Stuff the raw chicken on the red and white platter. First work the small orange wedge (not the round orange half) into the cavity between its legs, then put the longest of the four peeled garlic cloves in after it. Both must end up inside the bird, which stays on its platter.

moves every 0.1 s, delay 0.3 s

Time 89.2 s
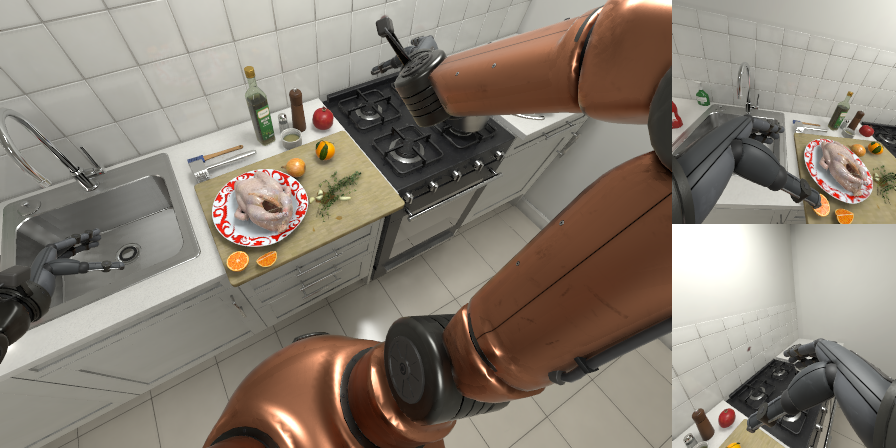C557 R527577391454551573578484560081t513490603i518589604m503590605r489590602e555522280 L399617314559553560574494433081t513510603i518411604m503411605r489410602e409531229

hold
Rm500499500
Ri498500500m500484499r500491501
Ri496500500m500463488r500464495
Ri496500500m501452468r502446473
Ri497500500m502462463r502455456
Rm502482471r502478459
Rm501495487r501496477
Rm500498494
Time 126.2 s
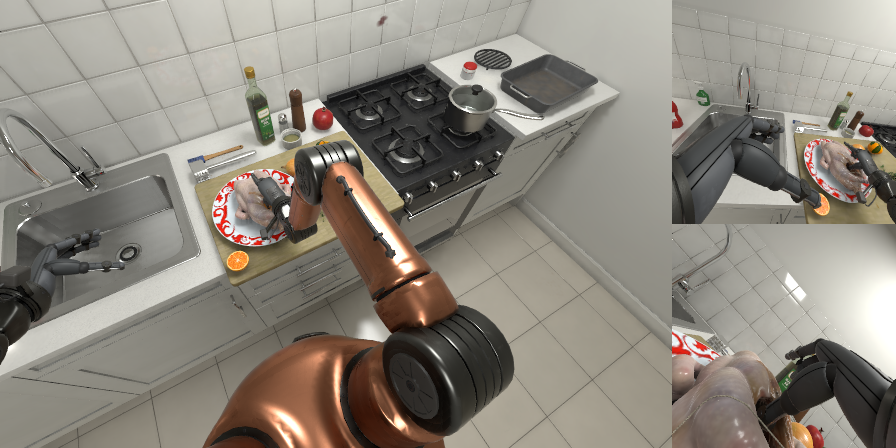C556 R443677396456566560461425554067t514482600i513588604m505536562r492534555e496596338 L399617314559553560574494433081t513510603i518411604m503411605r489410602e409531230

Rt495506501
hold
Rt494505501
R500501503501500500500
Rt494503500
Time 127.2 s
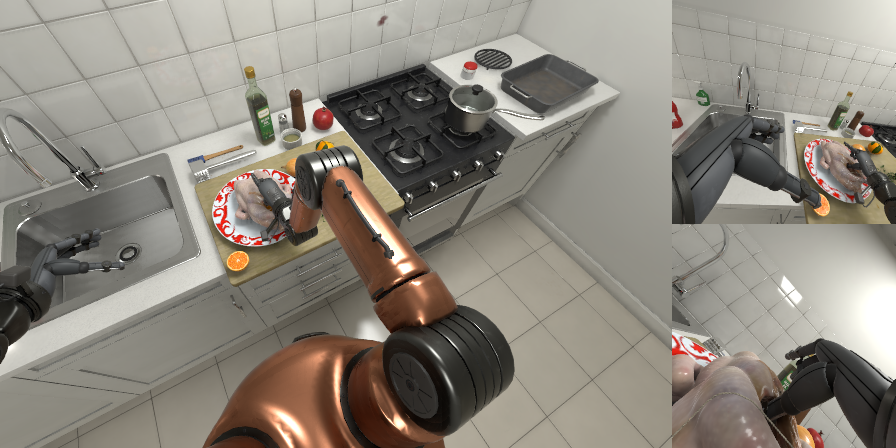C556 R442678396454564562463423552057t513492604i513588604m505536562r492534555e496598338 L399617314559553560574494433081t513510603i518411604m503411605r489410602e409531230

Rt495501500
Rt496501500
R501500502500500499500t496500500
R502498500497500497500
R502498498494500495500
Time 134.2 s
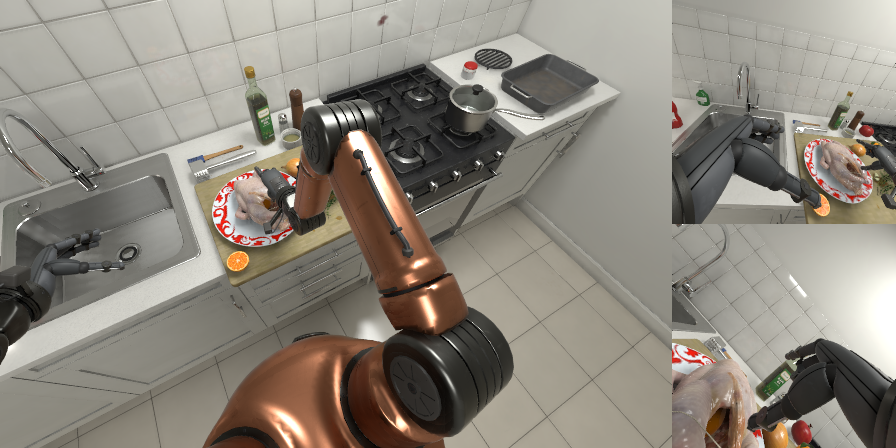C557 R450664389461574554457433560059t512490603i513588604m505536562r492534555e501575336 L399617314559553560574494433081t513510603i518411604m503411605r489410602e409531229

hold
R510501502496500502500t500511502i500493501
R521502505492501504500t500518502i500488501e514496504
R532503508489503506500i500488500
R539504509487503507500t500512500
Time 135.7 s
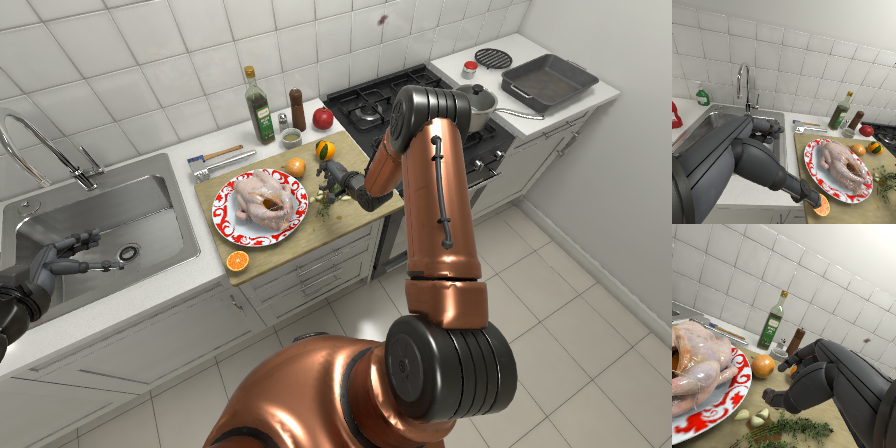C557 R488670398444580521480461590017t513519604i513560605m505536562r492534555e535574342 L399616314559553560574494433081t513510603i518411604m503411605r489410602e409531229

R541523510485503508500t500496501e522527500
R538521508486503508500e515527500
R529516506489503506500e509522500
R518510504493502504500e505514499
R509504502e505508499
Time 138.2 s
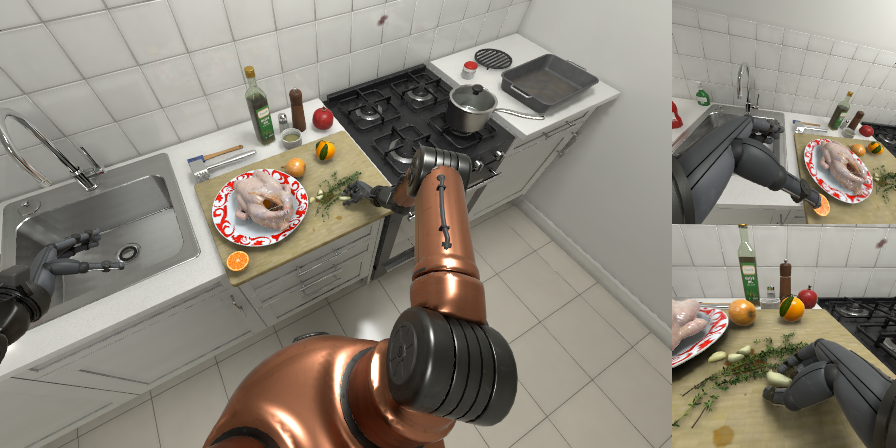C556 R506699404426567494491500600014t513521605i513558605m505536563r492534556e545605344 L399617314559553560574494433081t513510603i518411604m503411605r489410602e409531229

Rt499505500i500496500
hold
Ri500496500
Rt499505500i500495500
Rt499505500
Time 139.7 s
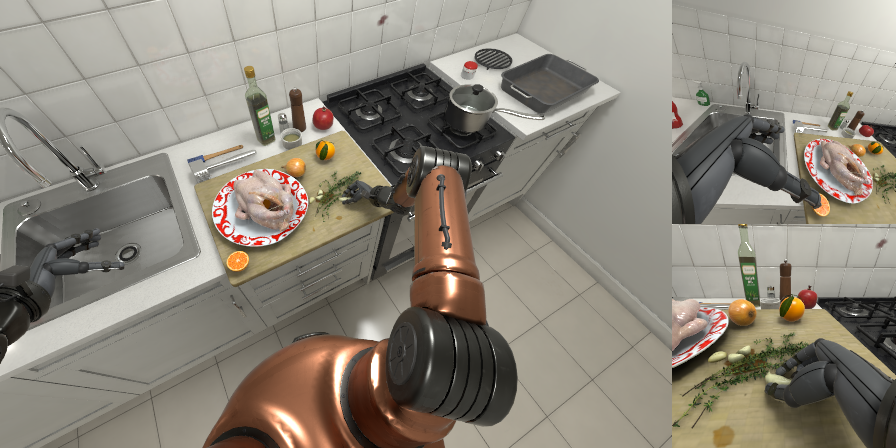C556 R506700404426567494492500600006t514526605i513553605m505537560r492534554e545605344 L399617314559553560574494433081t513510603i518411604m503411605r489410602e409531229

R488474496507494493500
R484476495509492491500
R482478495511490490500
R481480494511490489500
R481480494511490489500
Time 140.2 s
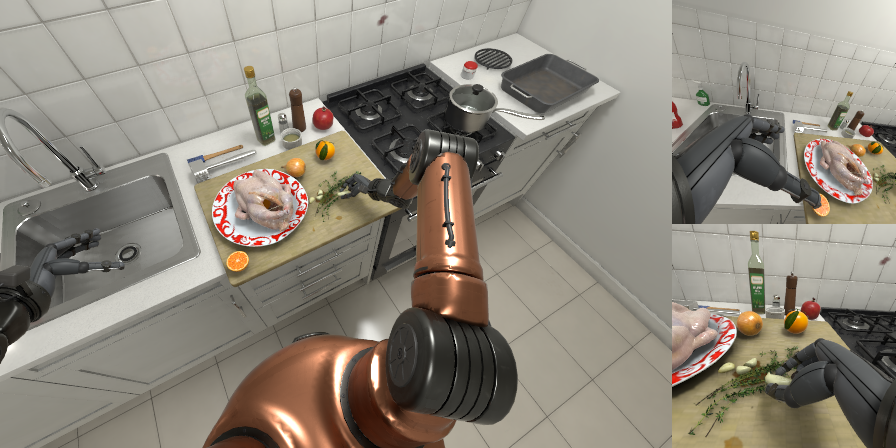C557 R504690403430571494486495599006t513526605i513553605m505537560r492534554e544594344 L399616314559553560574494433081t513510603i518411604m503411605r489410602e409531229

R481480494511490489500
R481480493512490489500
R481481493512490489500
R480483493511490490500
R479485493511490490500
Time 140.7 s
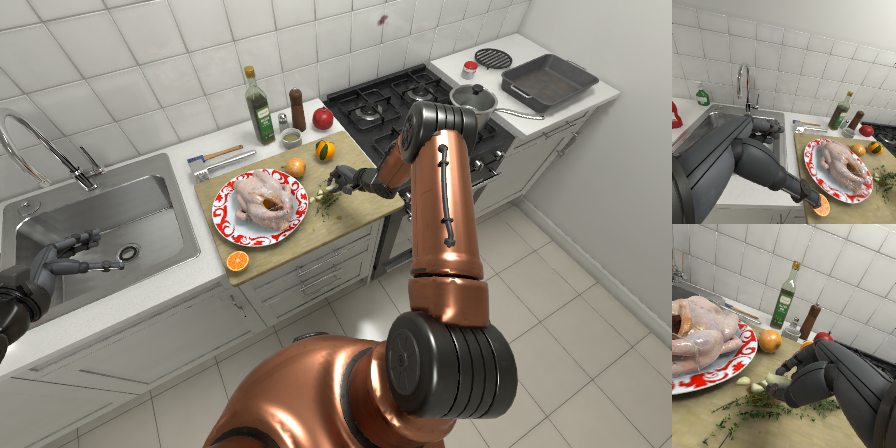C557 R494679400447585499466480592006t513526605i513553605m505537560r492534554e538580343 L399617314559553560574494433081t513510603i518411604m503411605r489410602e409531229

R479489493511491489500e475484494
R478493492511491489500
R476496492511490489500
R476499492511490489500
R475501491512490489500
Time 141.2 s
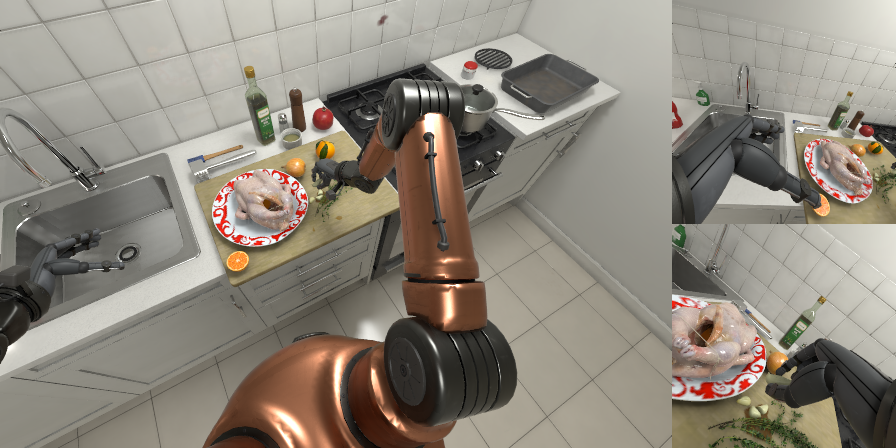C557 R484671397464593511445470578006t513526605i513553605m505537560r492534554e527569340 L399617314559554560574494433081t513510603i518411604m503411605r489410602e409531229

R475502491512490489500
R476502491511491489500
R476502491511491489500
R476502491512490489500
R475502491512490489500
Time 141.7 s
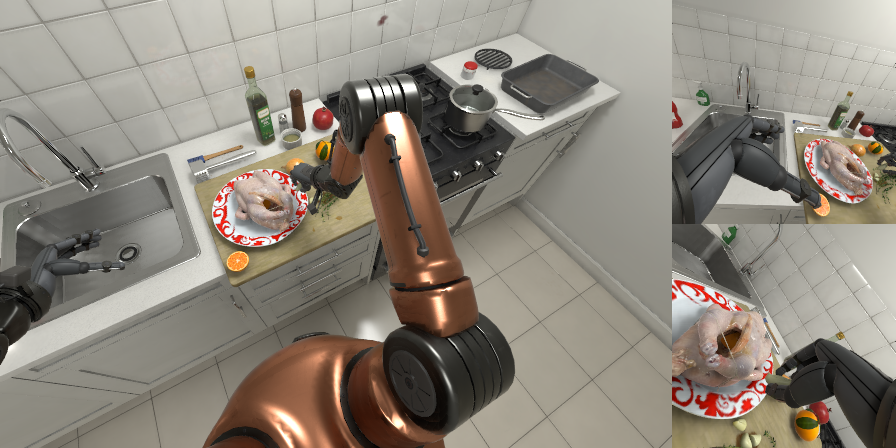C557 R471671393481595526425469558006t513526605i513553605m505537560r492534554e512567337 L399617314559553560574494433081t513510603i518411604m503411605r489410602e409531229

R475502491511491490500
R477502491511491490500
R479502492510492490500
R483501494508494493500
R490501496505496495500
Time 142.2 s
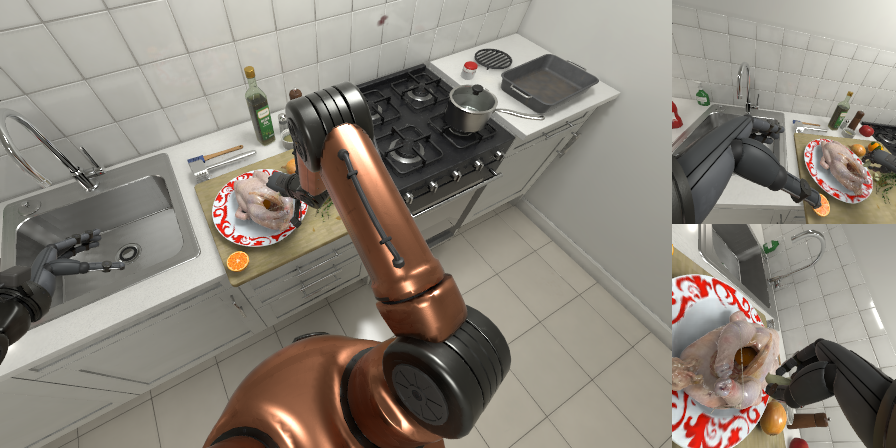C557 R458672388493589544410475537006t513526605i513553605m505537560r492534554e495567331 L399617314559553560574494433081t513510603i518411604m503411605r489410602e409531229

R496500498503498497500
hold
hold
hold
R499506500500499501500
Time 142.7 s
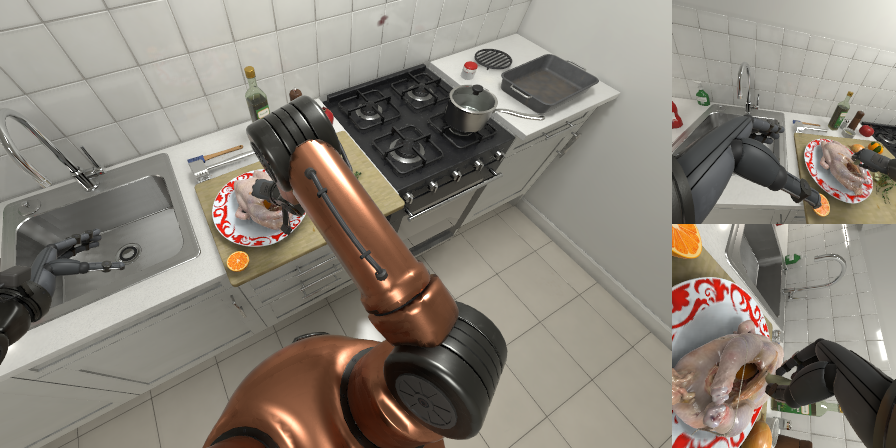C557 R451673386499583555405483524006t513526605i513553605m505537560r492534554e486569325 L399617314559553560574494433081t513510603i518411604m503411605r489410602e409531229

R499512500e496512502
R500513500500499500500
R499511499
R500511500
R500510499
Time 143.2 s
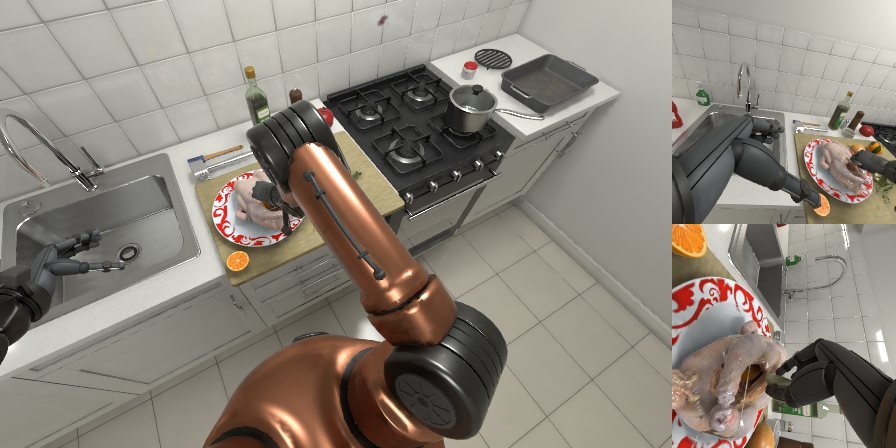C557 R451675386498583555404482524006t513526605i513553605m505537560r492534554e485571326 L399617314559553560574494433081t513510603i518411604m503411605r489410602e409531229

R500506500
hold
hold
hold
hold
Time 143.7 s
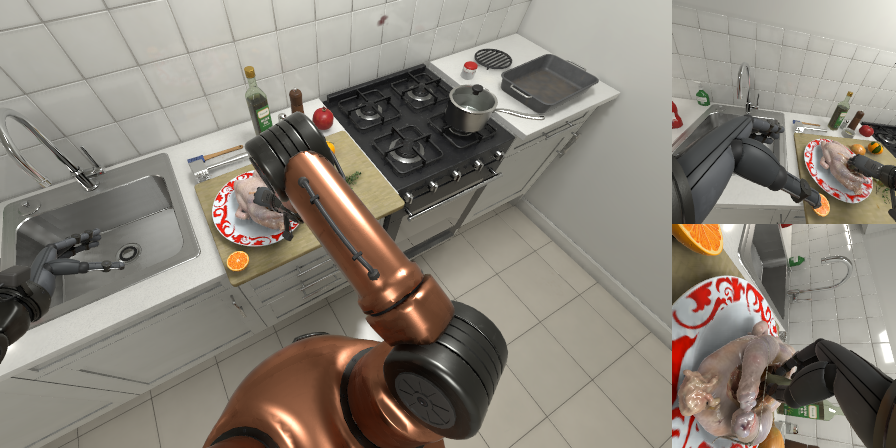C556 R450681386498583555404483523006t513526604i513553605m505537560r492534554e483576327 L399617314559553560574494433081t513510603i518411604m503411605r489410602e409531229

hold
hold
hold
hold
R501499501t500501500i500499500
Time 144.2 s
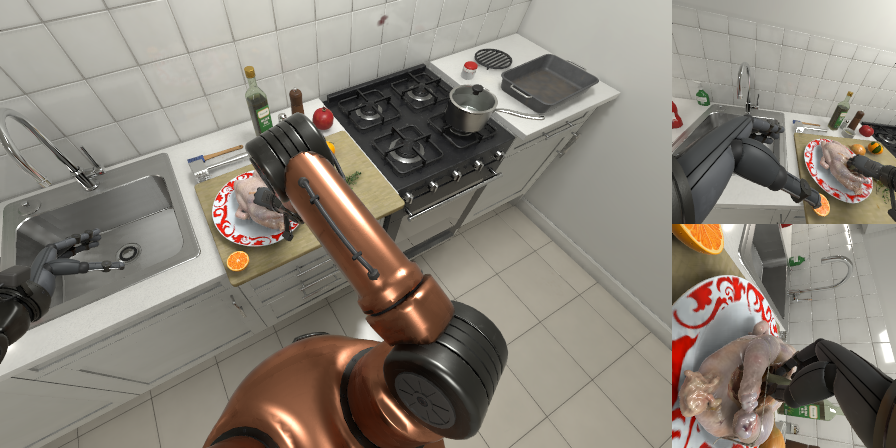C556 R450681386498583555404482523006t513526604i513552605m505536560r492534554e484576327 L399617314559553560574494433081t513510603i518411604m503411605r489410602e409531229

R501498501t499500500i500499500
R500498500t500498500i500502500
R500496500t499495500i500504500
R501489499499501501500t499492500i500508500m500500501
R502480498499502503500t499493500i500509500r500500501
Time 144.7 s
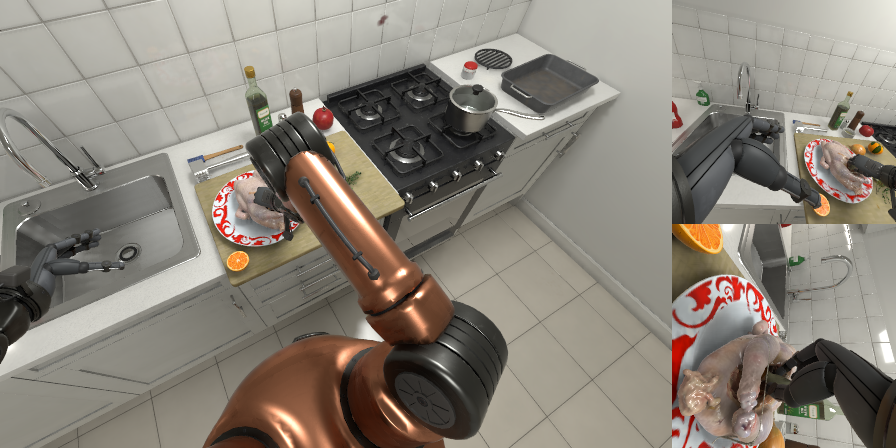C557 R451680386498583555404482523006t514526605i513553605m505536560r492534554e484576327 L399617314559553560574494433081t513510603i518411604m503411605r489410602e409531229

R503473496498503505500t499496500i500505500m500500502
R506470496498504506500i500501500
R512474496498506509500r500500501
R517482496496508512500
R521486496496510513500
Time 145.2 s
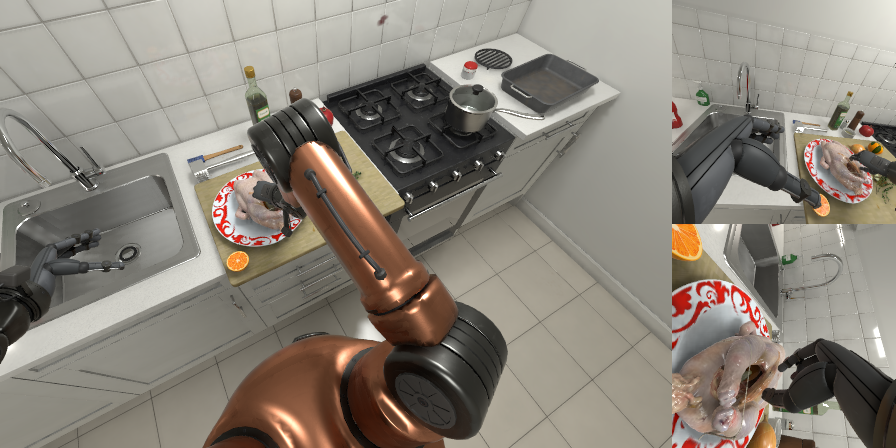C557 R451673385496584554406479526018t513518605i513561605m505536561r492534554e486569326 L399617314559553560574494433081t513510603i518411604m503411605r489410602e409531229

R522488496496510513500
R522489496496509513500
R522489496496509514500
R522489496496509514500
R522490496496509513500e517495504
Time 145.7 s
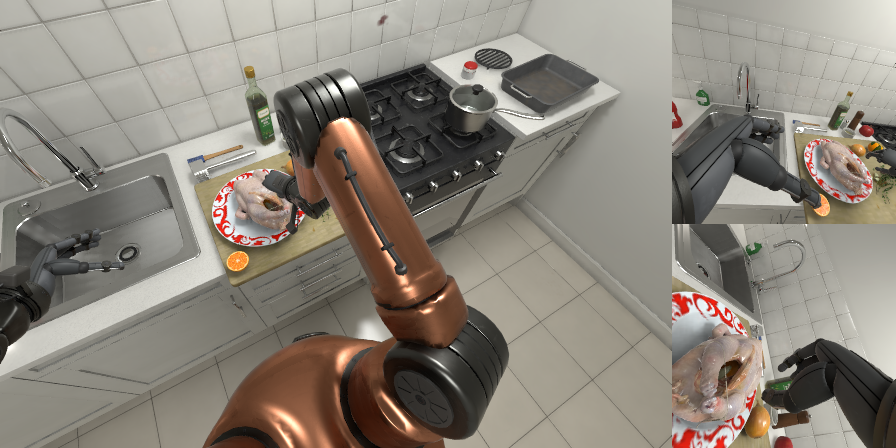C557 R459663383487585551416464540018t513518605i513561605m505536562r492534555e496560327 L399617314559553560574494433081t513510603i518411604m503411605r489410602e409531229

R520490496496509512500e515496503
R518491497496508511500e515496504
R514493498497506509500
R509496498499504506500
R504498499
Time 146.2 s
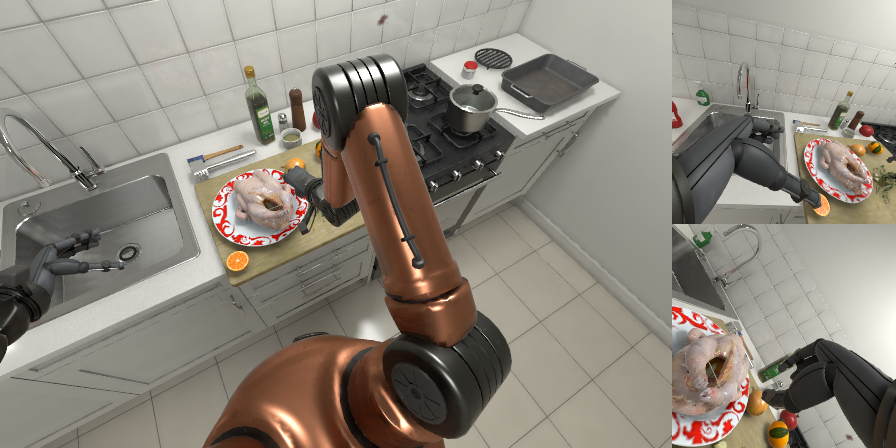C557 R470657381474584547436448557018t513518605i513561605m505536562r492534555e507557330 L399616314559553560574494433081t513510603i518411604m503411605r489410602e409531229

hold
R501499500500500500500
hold
hold
hold
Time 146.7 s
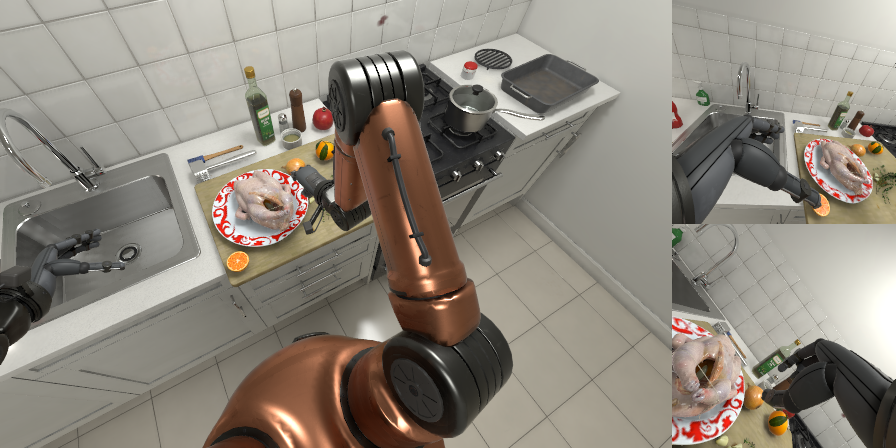C557 R475654380468582547447444563018t513518605i513561605m505536562r492534555e510556331 L399617314559553560574494433081t513510603i518411604m503411605r489410602e409531229

hold
hold
hold
hold
hold
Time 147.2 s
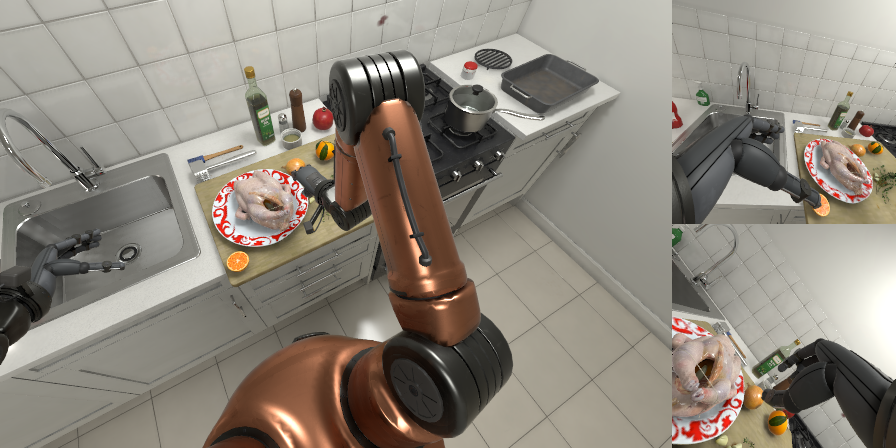C557 R476654380468582547447444564018t513518605i513561605m505536562r492534555e511556331 L399617314559553560574494433081t513510603i518411604m503411605r489410602e409531229

hold
hold
hold
hold
hold
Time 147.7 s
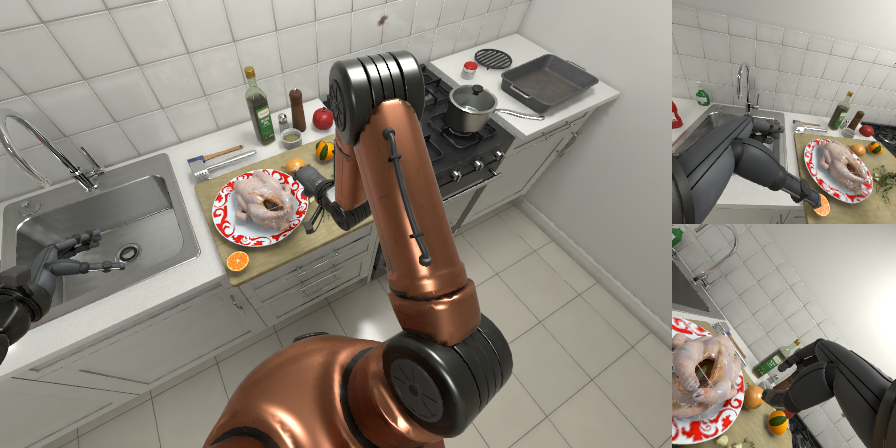C557 R476654380468582547447444563018t513518605i513561605m505536562r492534555e511556331 L399617314559553560574494433081t513510603i518411604m503411605r489410602e409531229

hold
hold
hold
hold
hold
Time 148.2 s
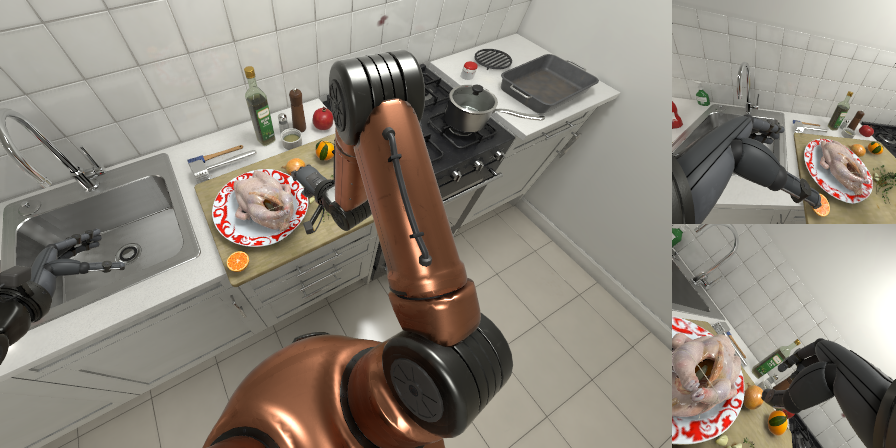C557 R476654380468582547447444563018t513518605i513561605m505536562r492534555e511556331 L399617314559553560574494433081t513510603i518411604m503411605r489410602e409531229

done
